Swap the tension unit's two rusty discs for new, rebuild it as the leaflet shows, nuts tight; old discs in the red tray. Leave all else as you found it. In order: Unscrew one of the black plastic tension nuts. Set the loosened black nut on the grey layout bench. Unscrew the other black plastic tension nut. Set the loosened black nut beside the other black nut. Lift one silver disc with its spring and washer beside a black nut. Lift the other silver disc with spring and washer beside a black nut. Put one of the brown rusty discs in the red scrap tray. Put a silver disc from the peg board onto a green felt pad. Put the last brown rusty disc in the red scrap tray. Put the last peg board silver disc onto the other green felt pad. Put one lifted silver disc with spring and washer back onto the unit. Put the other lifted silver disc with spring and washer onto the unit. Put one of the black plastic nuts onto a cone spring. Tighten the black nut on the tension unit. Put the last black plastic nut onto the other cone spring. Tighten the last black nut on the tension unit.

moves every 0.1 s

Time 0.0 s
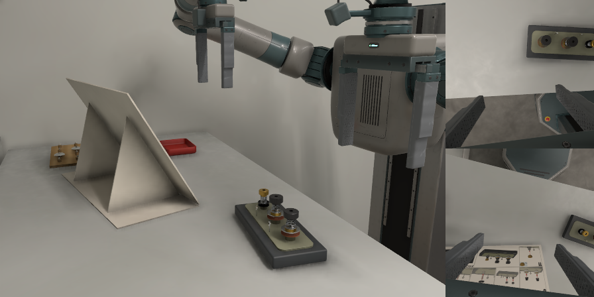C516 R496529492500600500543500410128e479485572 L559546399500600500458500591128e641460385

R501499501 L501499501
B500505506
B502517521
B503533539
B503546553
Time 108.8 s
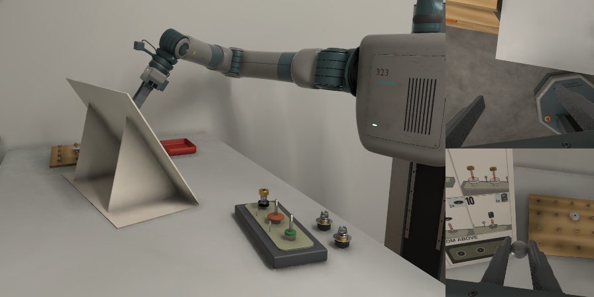C516 R429560544444581483471500596031e512524626 L601546366500600500439500579128e684459369

R539496452
R539497452
R540498453500501499500e476492475
R540499453499501499500e473489472 Le499499500
R539500452e472486468
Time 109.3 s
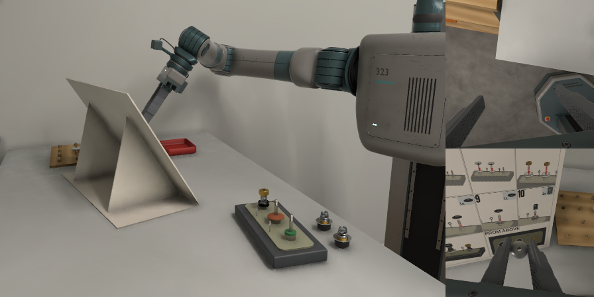C516 R445560525443581484473500596031e504521618 L601546366500600500439500579128e684459369

R539501452500502500500
R538501452
R538501452
R537502452500501499500
R537502451500502499500
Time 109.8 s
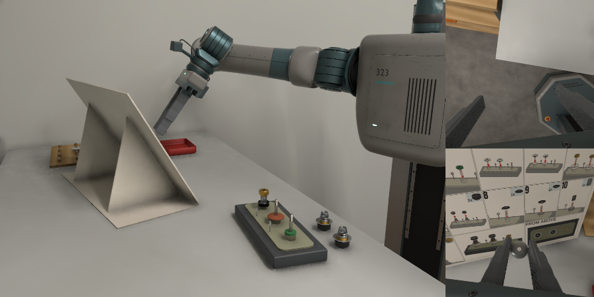C516 R460560506443581485475500597031e491516601 L601546365500600500439500579128e684459370

R536503451e469483438
R536503451
R536502451500501500500
R536502450
R535502450499502500500
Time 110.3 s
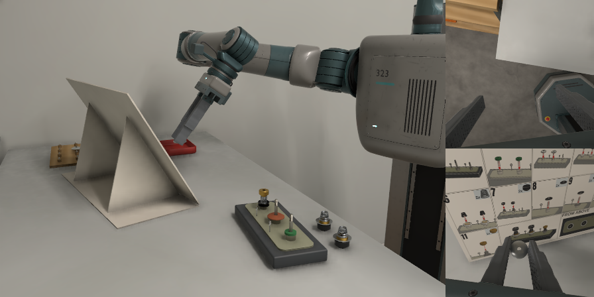C516 R474562486443581487477500597031e480510575 L602546365500600500439500579128e684459370

R534502450e485489424
R534502450e492482422
R535502450500501500500e498472423
R535502450500501500500e505465423
R535502450500501500500e509468425
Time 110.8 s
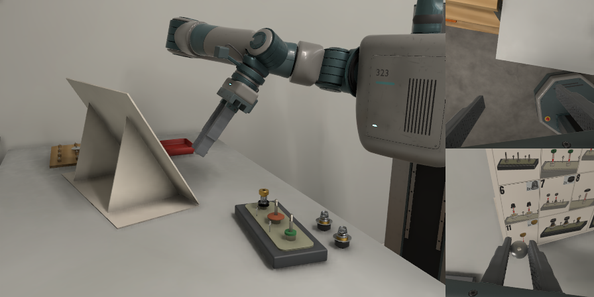C516 R487563465442581488479500598031e476501544 L602546365500600500439500579128e684459370

R534501450e514470427
R534502451499501499500e519473429
R534502451500502500500e520479430
R535502451e521488432
R535502451e522496434
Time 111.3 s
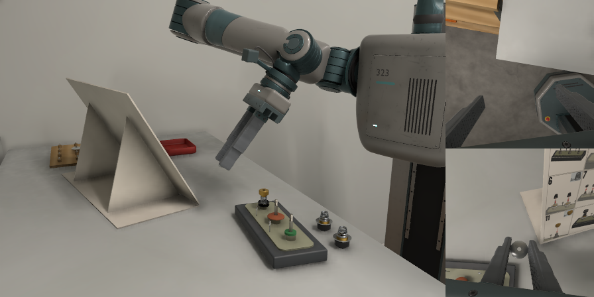C516 R501564445442581490482499598031e483491515 L602546365500600500439500579128e684459370

R535503451499501500500e524498438
R536504452e532487440
R536505452499501500500e534489442
R535505453499501500500e535493445
R533506454e532503449
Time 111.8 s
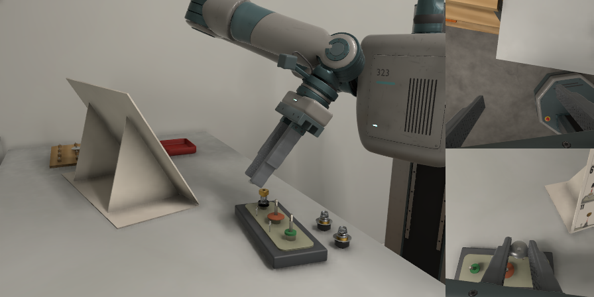C516 R515566425442581491483499599031e495487491 L602546365500600500439500579128e684459370

R530507458499501499500
R526506463
R522506469499501500500
R519506474
R515506479
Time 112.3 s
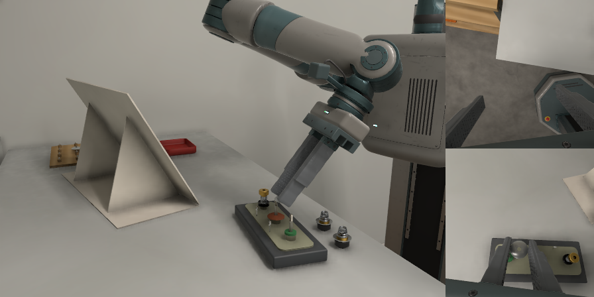C516 R525569411442581491485500599031e506490475 L602546365500600500439500579128e684459370

R511506485
R506504491
hold
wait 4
R500499502500501500500
R499499503
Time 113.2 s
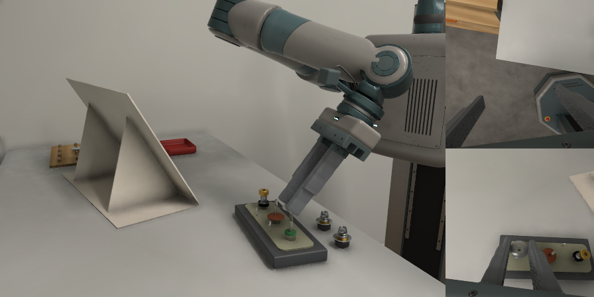C516 R527571407442581491485500599031e509492471 L602546365500600500439500579128e684459370

hold
hold
hold
hold
R500500501
R500502501
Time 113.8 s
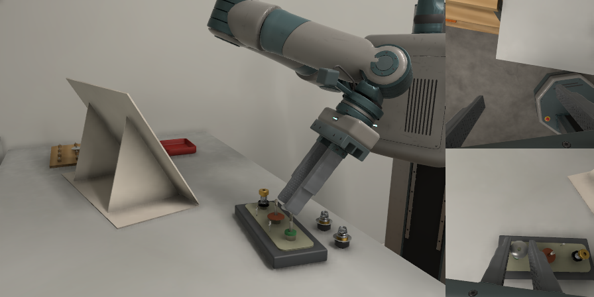C516 R527571408442581491486500599031e509492471 L602546365500600500439500579128e684459370

R501505501
R501507501
R501507501
R501506501
R501504501
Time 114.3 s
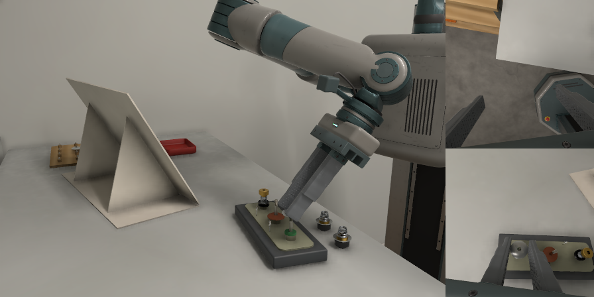C516 R527573407442581492486500599031e509494471 L602546365500600500439500579128e684459370

R500503501
R500502501
R500502501
R500502502
R500503502
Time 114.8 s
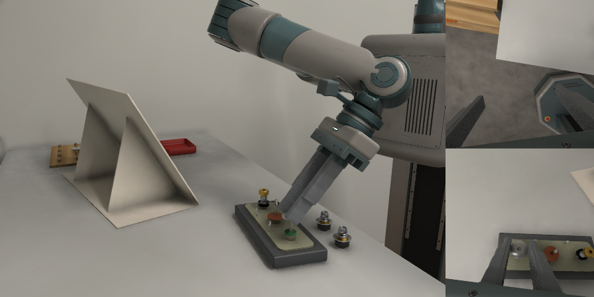C516 R527575407442581491486500599031e509495470 L602546365500600500439500579128e684459370

R500504502
R500505501
R500506501
R500507501
R500507502
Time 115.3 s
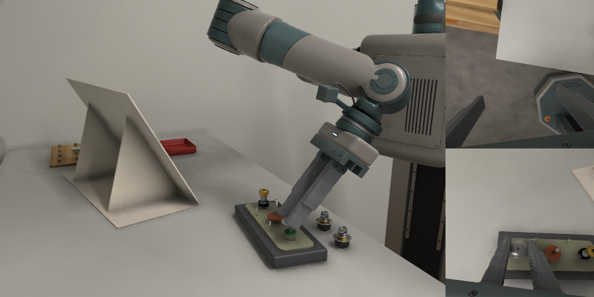C516 R527577407442581492486500599031e508496470 L602546365500600500439500579128e684459370

R500507502
R501507501
R501507501
R501507501
R500506501
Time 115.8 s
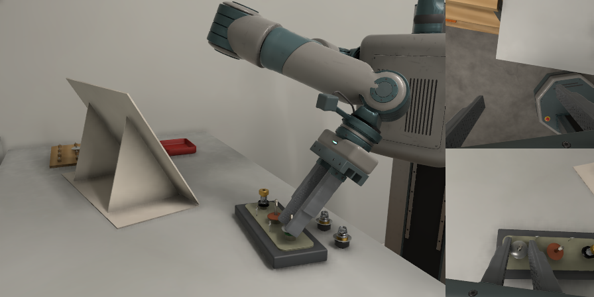C516 R527581407442581492486500599031e508498469 L602546365500600500439500579128e684459370

R500506501
hold
hold
hold
hold
R500499502500500500515
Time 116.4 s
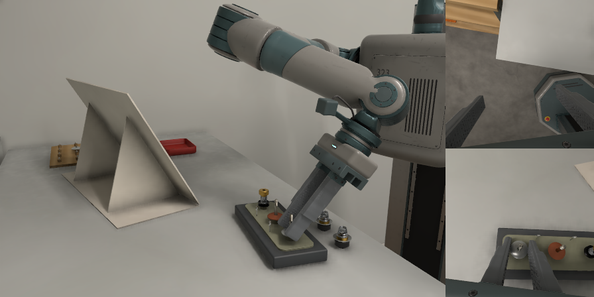C516 R527582407442581491486500599031e508499469 L602546365500600500439500579128e684459370

R500499502500500500510
hold
hold
R500497501
R500489501
R500479501
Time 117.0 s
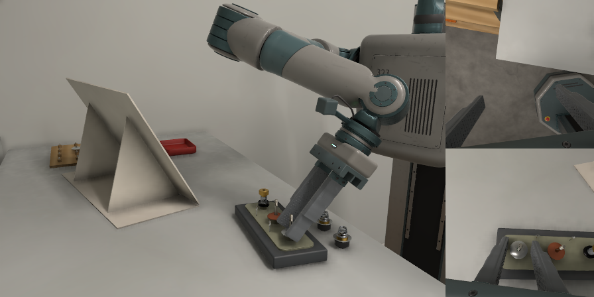C516 R527581407442581492486500599041e508499469 L602546365500600500439500579128e684459370

R500468501e502479506
R500463504500499497500
R498469516503497484500
R496479529507495470500
R494490539509494460500
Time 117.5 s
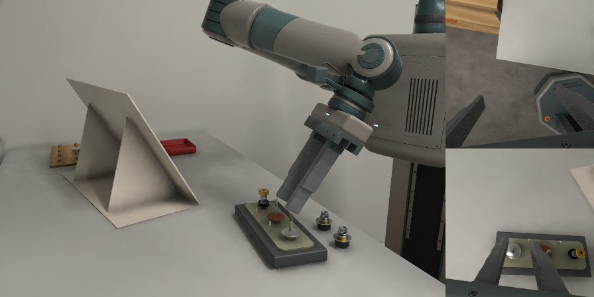C516 R527570411453588493483499599041e503492478 L602546365500600500439500579128e684459370

R494498542508493458500
R496502536506494464500
R498504527504495472500
R500503516503497483500
hold
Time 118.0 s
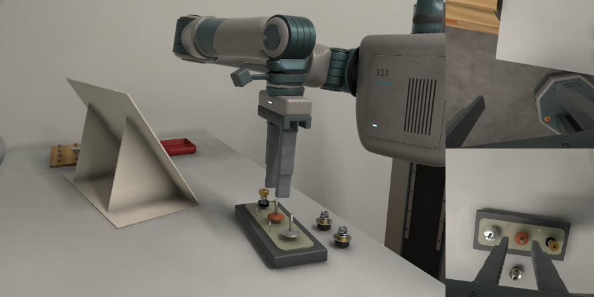C516 R525570424497600499475500597041e486503499 L602546365500600500439500579128e685459370

hold
hold
hold
hold
R500501502
R500509502
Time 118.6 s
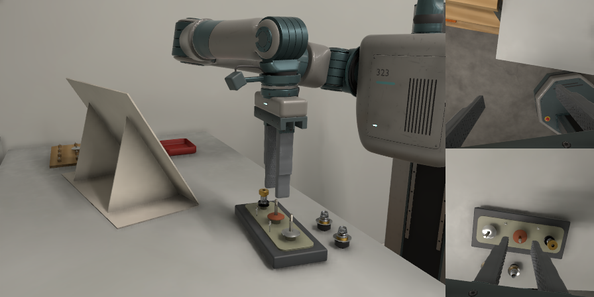C516 R525571424500600500475500597041e485504499 L602546365500600500439500579128e684459370

R500518502
R500529502
R499534501
R500530501
R500522501
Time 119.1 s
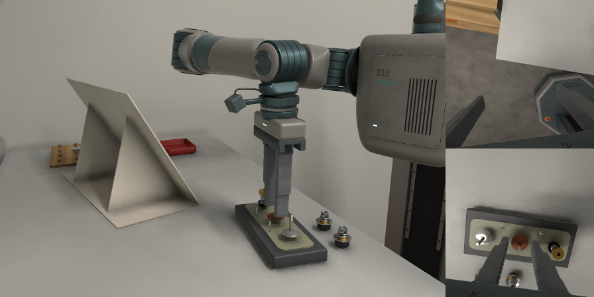C516 R524581424500600500475500597041e484510499 L602546365500600500439500579128e684459370

R501511501
hold
hold
R500500502500500500460
hold
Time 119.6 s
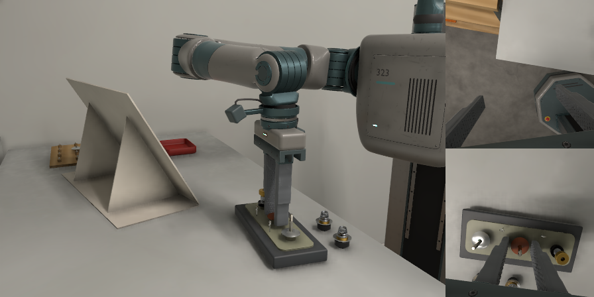C516 R524584424500600500475500597031e484512499 L602546365500600500439500579128e685459370

hold
hold
R500499501
R500495501
R500489501
R500481501
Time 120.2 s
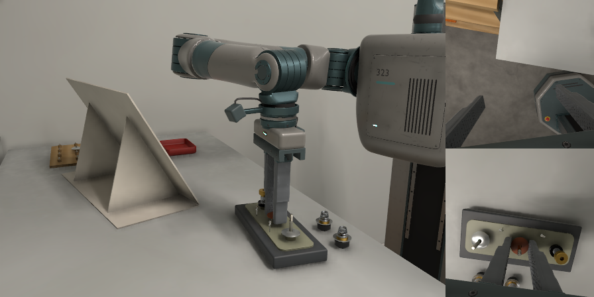C516 R524583424500600500475500597031e484512499 L602546365500600500439500579128e684459370

R500476501
R501480501
hold
hold
hold
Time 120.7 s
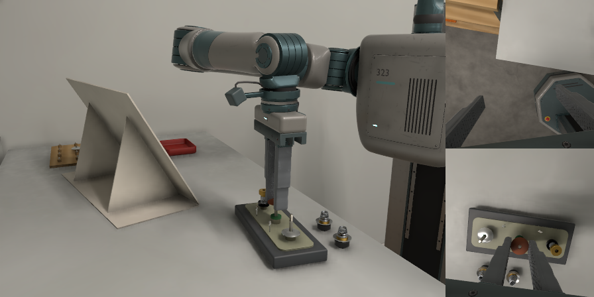C516 R525577424500600500475500597031e485508499 L602546365500600500439500579128e684459370

hold
R500491502
R499484503
R497480510
R494482518500499500500
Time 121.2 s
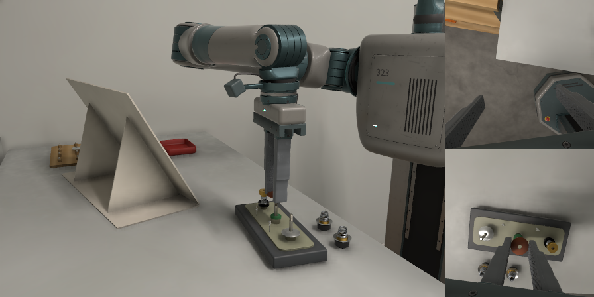C516 R524573425500600500475500597031e485506500 L602546365500600500439500579128e684459370

R489486530500498500500
R486490539500497499500e487494538
R483493547500497499500
R481494553500497500500
R480496556500497500500
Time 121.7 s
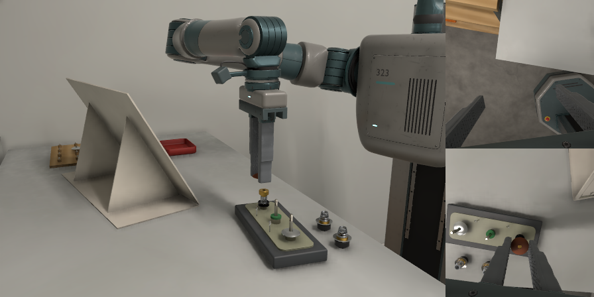C516 R518569442500600499471501596031e480504515 L602546365500600500439500579128e685459370

R479497558501497500500
R479499558501497500500
R479499558501497500500
R479500558501497500500
R480500559501497500500
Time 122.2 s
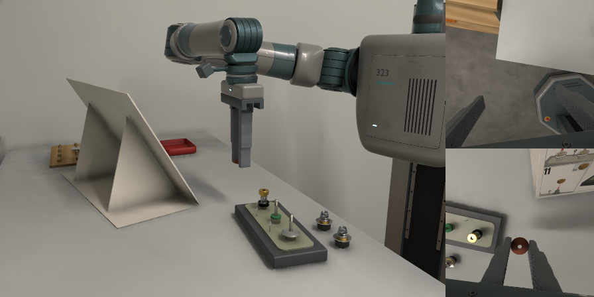C516 R509569464500600499467500594031e475506540 L602546365500600500439500579128e685459370

R480500559501497500500
R480501558500497500500e505507565
R479501558
R479501558501497500500
R479502558501497500500
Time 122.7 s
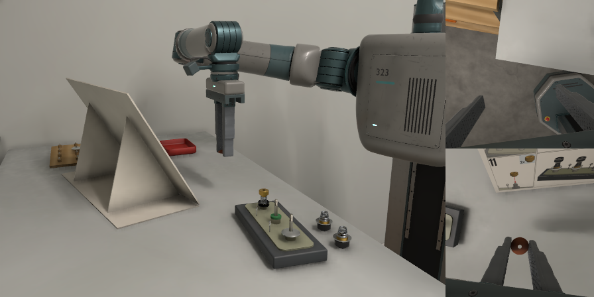C516 R500569488500600499463501593031e477509567 L602546365500600500439500579128e684459370

R480502558501497500500
R480503557500497500500
R480502558
R480503558501497500500
R479503557501497500500
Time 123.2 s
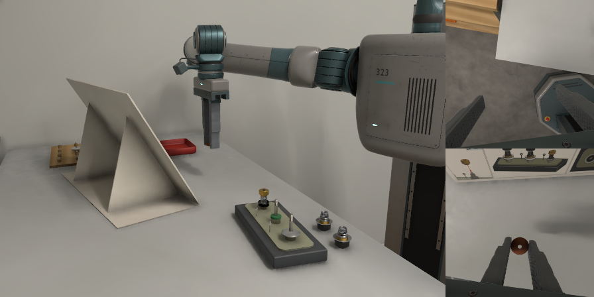C516 R492571510500600499460501591031e486515592 L602546366500600500439500579128e684459370

R479503557501497500500
R479503557
R480503557500497500500
R480504558
R480504557501497501500
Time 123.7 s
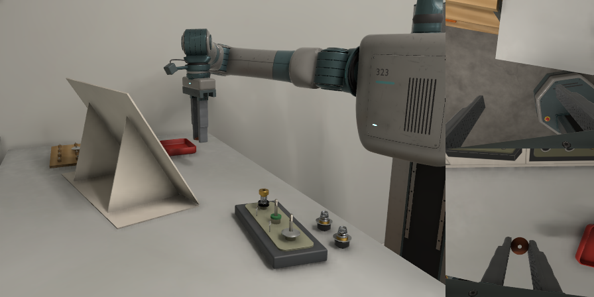C516 R483573533501600499456501590031e499520613 L601546366500600500439500579128e684459370

R480504557501497501500
R480505557501497501500
R480505557500497500500
R480506558500497500500e534511528
R480506557e532511524 Le499503500
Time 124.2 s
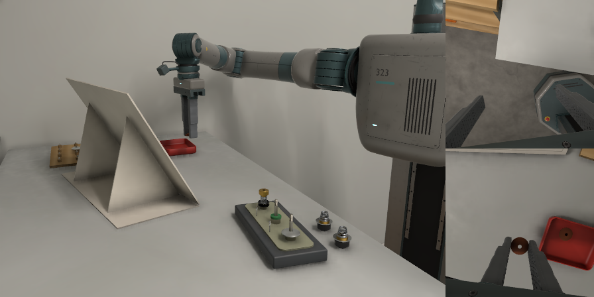C516 R475575556501600499452501588031e514524628 L601546366500600500439500579128e684459370

R481506556501497501500e530511520
R481506553501497501500e526507518
R483507549501497501500e522505514
R485508544501497501500e520507512
R487507538e515505509
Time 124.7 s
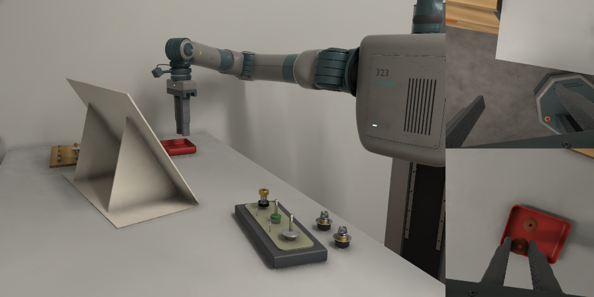C516 R467578576500600500449501586031e525527635 L601546366500600500439500579128e684459369

R489506531500497501500
R492507524500497500500
R495507517500497500500
R498505510
R499502505
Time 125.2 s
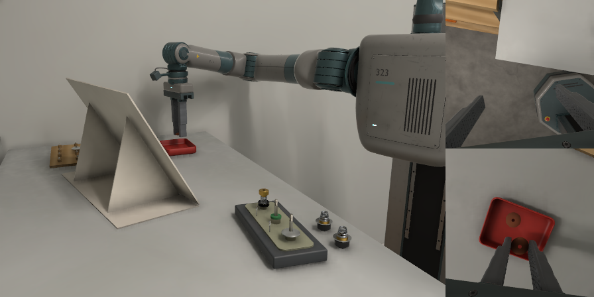C516 R464581584500600500446501584031e529528637 L601546366500600500439500579128e684459369

hold
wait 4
R502499499
R502498498
hold
R502498499
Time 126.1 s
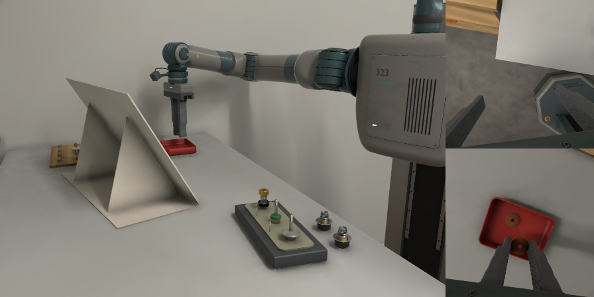C516 R464581584500600500446500584031e529528637 L601546366500600500439500579128e684459369

hold
hold
R504506501
R506514501
R506522501
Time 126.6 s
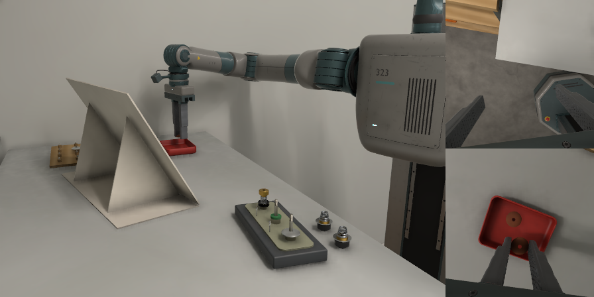C516 R465584584500600500446500584031e530528638 L601546366500600500439500579128e684459369

R504525501
R502522500
R501516500
R502509500
hold
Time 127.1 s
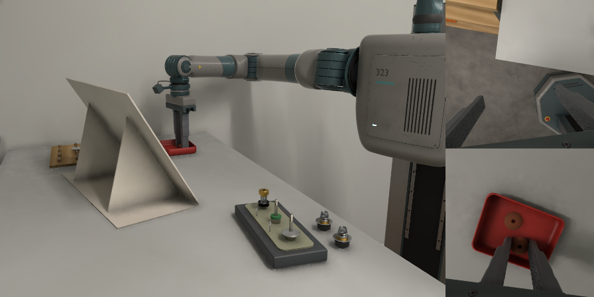C516 R466591584500600500446500584031e531528638 L601546366500600500439500579128e684459369

hold
R501499500
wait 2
R501499500500500500515
R501499500500500500509
hold
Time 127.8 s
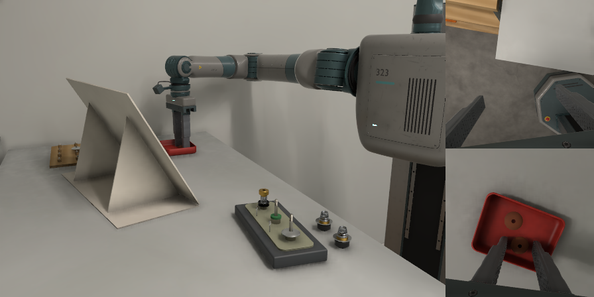C516 R466592585500600500446500584043e531528639 L601546366500600500439500579128e684459369

hold
R501496500
R501490500
R501483500e497503498
R501476500
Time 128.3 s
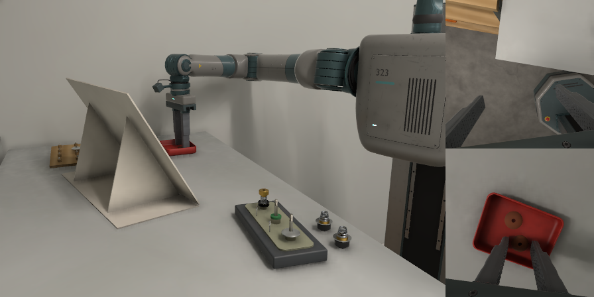C516 R466589585500600500446500584040e531528638 L601546366500600500439500579128e684459369

R494473499501502502504
R482473499501506504500
R465476497502510506497
R449480496502514508500
R438484495502517510500
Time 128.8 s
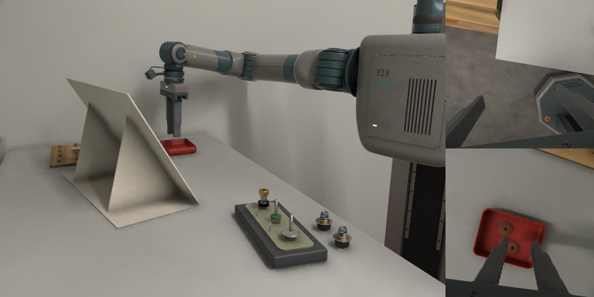C516 R457580584495600501453497588041e525527635 L602546366500600500439500579128e684459370

R432488495501519512500
R429490495501520513500
R428492495500519514500
R428493494500519514500
R428495494499519514500
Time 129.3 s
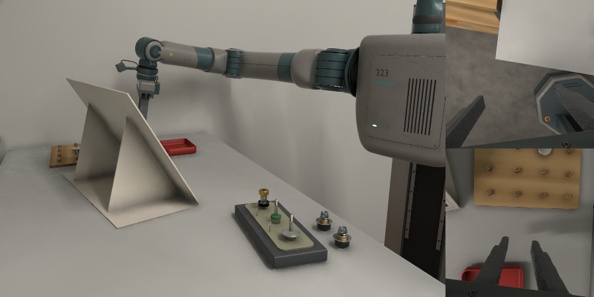C516 R429576582481598505479491597041e511524625 L601546366500600500439500579128e684459370

R428496494499519514500
R428497495498519514500e467494466
R428498495498518514500e468494464
R428499495497518515500e469493463
R430501495497517515500
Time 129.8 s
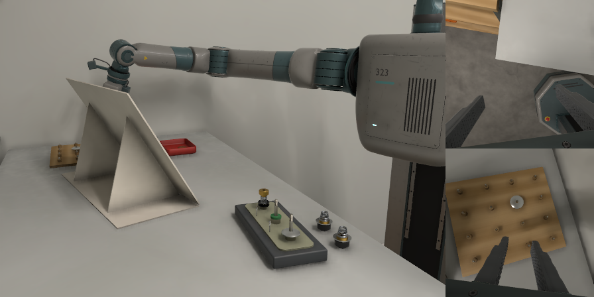C516 R400576579466594509506493600041e498522611 L601546366500600500439500579128e684459369

R435503495497516514500
R446505496497514512500
R459508497497511510500
R474508499498507507500
R487505500499504505500
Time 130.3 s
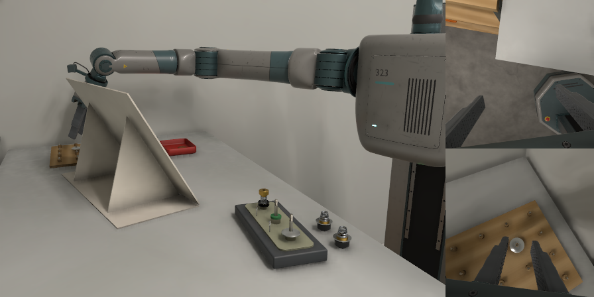C516 R378579577455589512525499597041e489522599 L601546366500600500439500579128e684459370

hold
hold
hold
hold
R500505500
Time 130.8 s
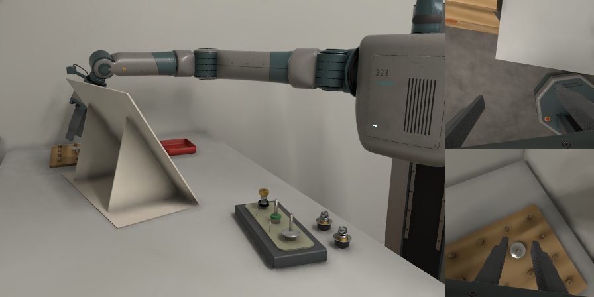C516 R377580577453587513527500596041e489522598 L601546366500600500439500579128e684459370

R500511500
R500519500
R501522500
R501520500
R501513500
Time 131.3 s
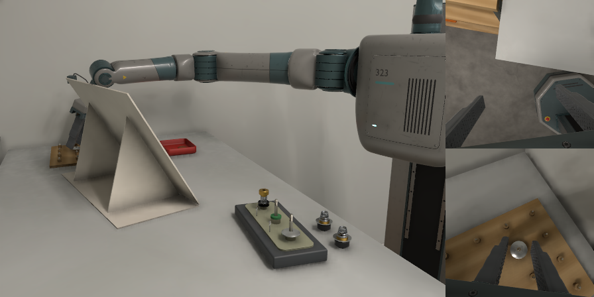C516 R377587578453587513527500596041e488524598 L601546366500600500439500579128e684459370

R502507500
hold
hold
R501498500500500500460
hold
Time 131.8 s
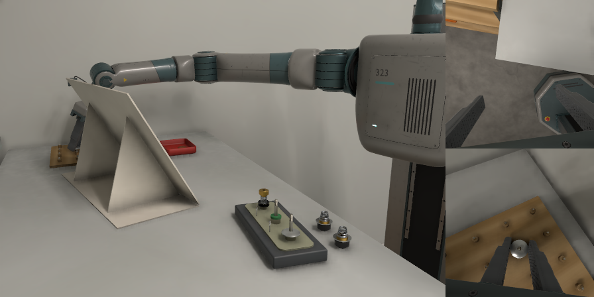C516 R377589578453587513527500596031e488525598 L601546366500600500439500579128e684459370

hold
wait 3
R501495500
R501492500
R501488500
R503485500
